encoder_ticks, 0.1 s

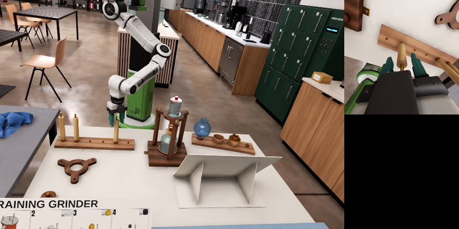R joints -95 62 112 95 -58 -73 -74, 635 237 156, 0 0 -100, 89 -45 0, 50. Torso joints 602. Base. Camera 1565 830 818, -84 -26 -47, -37 92 15
966,2752,3324,3127,1384,1217,1210,50,602,0,0,2048

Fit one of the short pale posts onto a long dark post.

971,2736,3335,3099,1396,1238,1219,50,602,0,0,2048
